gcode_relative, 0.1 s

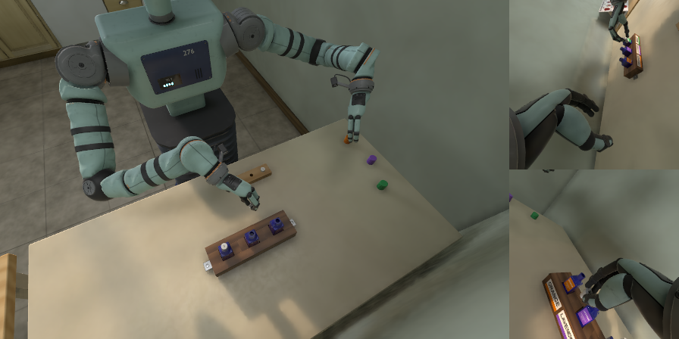R 499 25 128, 31 18 -93, 81 46 36, 8, tips 12 30 104, 20 50 106, 5 51 105. L 468 382 203, 39 3 -92, -65 72 -25, 45, tips 13 -10 105, 20 -68 106, 5 -68 105. Base. Camera 750 -101 724, -48 26 -83, 46 89 1

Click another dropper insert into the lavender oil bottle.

T1 G91 G1 X17.8 Y-9.6 Z2.8 A-1.0 B2.0 C-1.7 S0.0
T2 G91 G1 X0.0 Y0.0 Z0.0 A0.0 B0.0 C0.0 S44.7
